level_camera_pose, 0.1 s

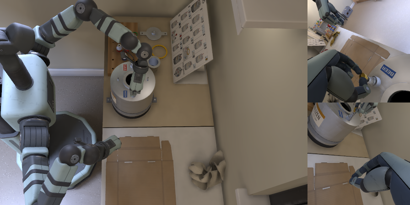R -60 1216 329, 0 100 0, 74 0 68, 0, tips 13 37 104, 14 46 105, 5 37 57, -8 35 50. L 21 1227 589, -3 100 2, 16 -1 99, 4, tips 14 -26 90, 15 -48 92, 6 -37 57, -8 -35 50. Base. Camera 2264, 8 91 40, 100 -9 0
R485804332500600500574500568000t500500500i500500500m500500500r500500500 L505807397497600502516499599004t500500500i500500500m500500500r500500500 B500500500

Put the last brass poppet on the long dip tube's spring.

Rt500502499i500497499 L505807397492600503516498599000t500498499i501503499
